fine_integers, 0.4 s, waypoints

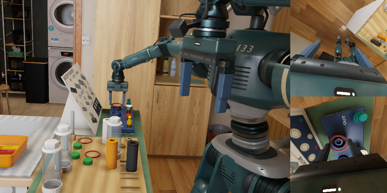R 176 -756 72, 0 0 -100, -93 37 0, 58. L 362 207 374, 0 0 -100, 0 -100 0, 110. Base. Camera 713 658 515, -43 -87 -25, -90 43 7
17561,-75582,7199,17651,-25934,-22,5813,36207,20683,37434,31409,27,17,11000,0,0,0

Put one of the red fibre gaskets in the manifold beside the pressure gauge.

17540,-75607,6959,17897,-26153,-371,4922,36211,20689,37390,31411,25,13,11000,-24,-19,-1
